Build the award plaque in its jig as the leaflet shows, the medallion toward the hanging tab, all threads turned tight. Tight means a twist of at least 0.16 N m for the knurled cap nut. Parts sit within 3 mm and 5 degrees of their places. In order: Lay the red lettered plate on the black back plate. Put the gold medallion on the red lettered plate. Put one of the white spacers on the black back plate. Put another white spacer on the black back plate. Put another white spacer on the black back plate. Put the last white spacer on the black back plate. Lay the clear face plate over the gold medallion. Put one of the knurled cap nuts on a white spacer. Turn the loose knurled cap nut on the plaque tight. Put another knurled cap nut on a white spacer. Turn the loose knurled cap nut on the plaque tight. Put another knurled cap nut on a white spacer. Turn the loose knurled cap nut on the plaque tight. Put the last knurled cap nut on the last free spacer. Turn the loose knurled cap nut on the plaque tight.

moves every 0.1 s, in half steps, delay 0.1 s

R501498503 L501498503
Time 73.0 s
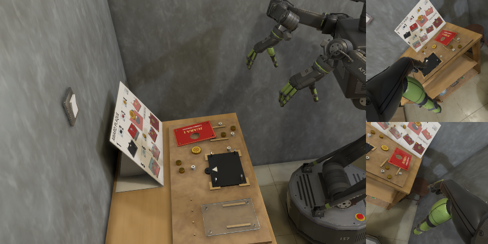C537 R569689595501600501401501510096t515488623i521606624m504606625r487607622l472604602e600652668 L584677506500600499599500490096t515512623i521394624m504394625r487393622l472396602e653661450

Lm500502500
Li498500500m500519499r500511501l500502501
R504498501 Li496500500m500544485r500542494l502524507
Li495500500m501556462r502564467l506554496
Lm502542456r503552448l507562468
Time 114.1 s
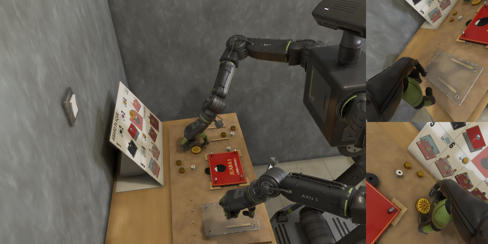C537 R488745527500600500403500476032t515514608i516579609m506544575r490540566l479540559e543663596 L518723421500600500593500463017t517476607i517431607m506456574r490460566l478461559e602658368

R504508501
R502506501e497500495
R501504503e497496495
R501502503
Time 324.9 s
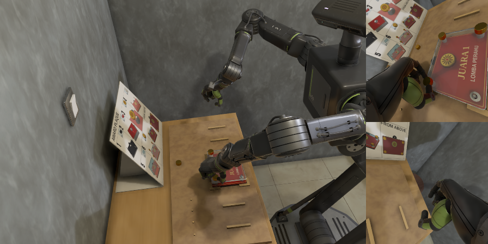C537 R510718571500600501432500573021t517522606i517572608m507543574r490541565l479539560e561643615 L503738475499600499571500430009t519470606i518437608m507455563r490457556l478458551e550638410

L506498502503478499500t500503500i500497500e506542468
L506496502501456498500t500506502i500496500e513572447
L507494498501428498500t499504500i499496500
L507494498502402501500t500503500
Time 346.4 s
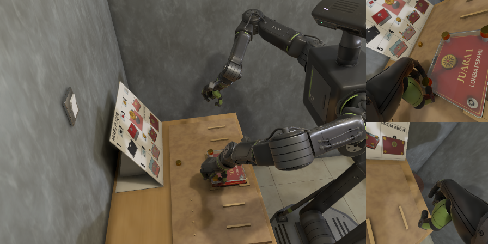C537 R510718571500600501432500573021t517522606i517572608m507543574r490541565l479539560e561643615 L504738475500600500585500447014t518474606i517434608m506455563r490457556l478459551e551648404

L501494496500396500500t500502500i500498499
L502496501499388502500i500498500m500501504r500502504l500500502
L504498501497386501500i500499500m500502507l500501503
L504498501498386499500m500501509r500502507l501502506
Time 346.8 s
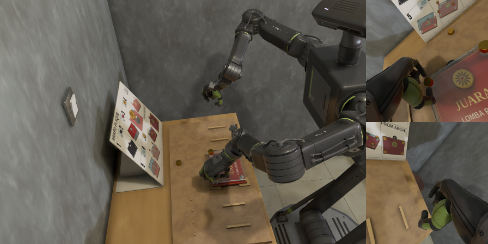C537 R510718571500600501432500573021t517522606i517572608m507543574r490541565l479539560e561643615 L504738475500600501597500526017t518476606i517431608m506456566r490458558l478459553e545658412

L504498501498386499500r500500504e463518595
L504498501498388499500m500499504r500500504l500500503
L503498503498386499500m500500502l500500502
L505500504498386499500m500500502r500500502l500500502e487532578
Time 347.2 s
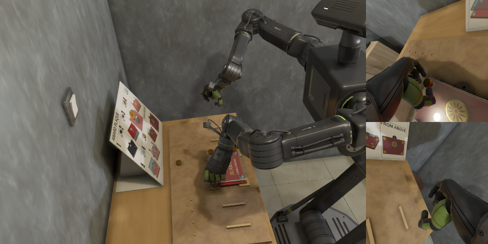C537 R510718571500600501432500573021t517522606i517572608m507543574r490541565l479539560e561643615 L504738475500600501543499590017t518476606i517431608m506456573r490459564l478460557e540664430

L505500504498388499500e490512577
L504498501498388499500r500501501e495492568
L502498501500388500500r500501501l500500501
L497496501500388500500e501516542
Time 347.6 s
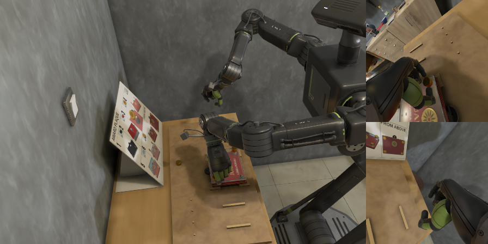C537 R510718571500600500432500573021t517522606i517572608m507543574r490541565l479539560e561642615 L504738476500600500460500592017t518476606i517431608m506457574r490459565l479461559e538665444

L500502500500388500500r500500501
L498494499499388502500
L501496498500388500500
L501500496500388500500
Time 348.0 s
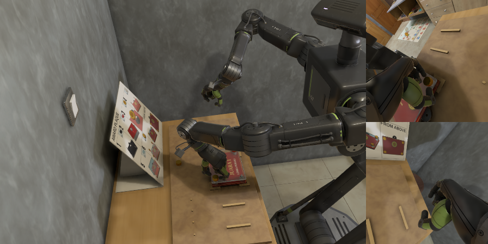C537 R510718571500600501432500573021t517522606i517572608m507543574r490541565l479539560e561643615 L504738477500600500405500530017t518476606i517431608m506457574r490459566l478461560e539671446

L501498496500388500500e505508439
L499498496502386501500
L499498496501388503500
L501500496500388500500
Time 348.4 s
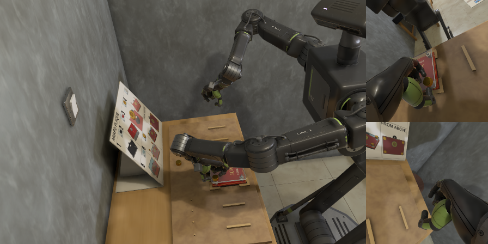C537 R510718571501600501432500573021t517522606i517572608m507543574r490541565l479539560e561643615 L503738476500600499415500447017t518476606i517431608m506457574r490459566l478461560e541672428

L503500497500388500500
L503502497501388503500
L503502497501400503500
L505498497504444501500
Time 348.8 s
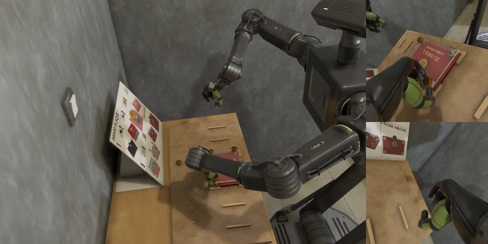C537 R510718570500600501432500573021t517522606i517572608m507543574r490541565l479539560e562643616 L503739475501600499480499402017t518476606i517431608m506457574r490459566l478461560e550671406

hold
hold
L502500501
hold
